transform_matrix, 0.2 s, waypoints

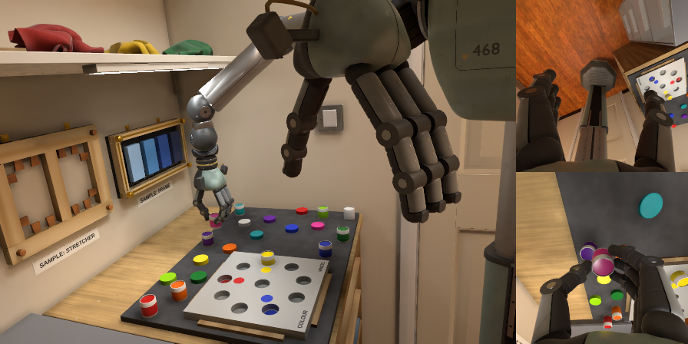R 275 -698 970, 0 0 -100, -53 85 0, 30, tips 0 -23 144, 23 18 146, 0 24 147, -23 18 146. L 485 -23 1264, 0 0 -100, 0 -100 0, 126, tips 0 76 145, 23 -74 147, 0 -74 147, -23 -74 147. Base. Camera 724 174 1357, -56 -79 -27, -80 60 -9
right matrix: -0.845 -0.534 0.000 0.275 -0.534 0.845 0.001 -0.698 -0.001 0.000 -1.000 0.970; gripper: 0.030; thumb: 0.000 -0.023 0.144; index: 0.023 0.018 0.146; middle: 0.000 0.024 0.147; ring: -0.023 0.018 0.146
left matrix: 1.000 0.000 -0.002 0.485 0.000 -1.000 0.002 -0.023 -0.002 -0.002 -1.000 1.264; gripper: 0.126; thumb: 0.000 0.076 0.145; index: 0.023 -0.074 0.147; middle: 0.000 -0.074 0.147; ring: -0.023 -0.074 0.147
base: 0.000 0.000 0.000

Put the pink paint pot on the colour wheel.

right matrix: -0.847 -0.532 0.004 0.347 -0.532 0.847 0.006 -0.568 -0.007 0.003 -1.000 0.970; gripper: 0.015; thumb: 0.000 -0.024 0.144; index: 0.023 0.020 0.147; middle: 0.000 0.019 0.146; ring: -0.023 0.020 0.147
left matrix: 1.000 0.000 -0.001 0.485 0.000 -1.000 0.001 -0.024 -0.001 -0.001 -1.000 1.264
